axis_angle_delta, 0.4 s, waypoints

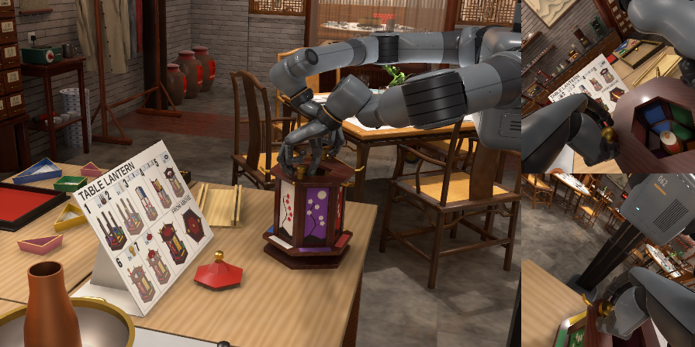R 494 -17 262, -1 0 -100, -100 5 1, 29, tips 17 24 124, 26 69 125, 6 69 124, -13 40 67. L 521 152 255, -1 0 -100, -100 -7 1, 29, tips 16 -24 124, 26 -70 125, 6 -70 124, -13 -41 66. Base. Camera 287 1460 712, 23 -91 -33, -97 -26 3

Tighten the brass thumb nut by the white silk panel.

right position: 0.0 0.0 0.0; rotation: -0.01 0.00 -1.00 10.5; gripper: 0.6; thumb: 0.1 1.2 -0.2; index: -0.1 -0.8 -0.2; middle: 0.0 -0.7 -0.1; ring: 0.0 0.0 0.0
left position: 0.0 0.0 0.0; rotation: -0.02 0.04 -1.00 10.5; gripper: 2.0; thumb: 0.1 -0.6 -0.1; index: 0.0 0.7 0.0; middle: 0.0 0.5 0.0; ring: 0.0 0.0 -0.1
base: 0.0 0.0 0.0
